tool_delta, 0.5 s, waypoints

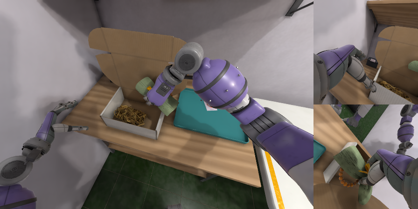R -10 372 337, -30 73 62, -49 44 -75, 21, tips 16 21 125, 21 58 127, 3 57 126, -13 50 122. L -310 407 266, 58 50 64, 52 39 -76, 96, tips 15 12 123, 21 -106 124, 4 -106 125, -13 -107 122. Base. Head -9 52. Camera 1333, 0 78 62, 100 0 0

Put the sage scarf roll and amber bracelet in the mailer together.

R439510590496496488484t499508499i500495499m500498499r500499500 L500500500500500500500 B500500500 E501500
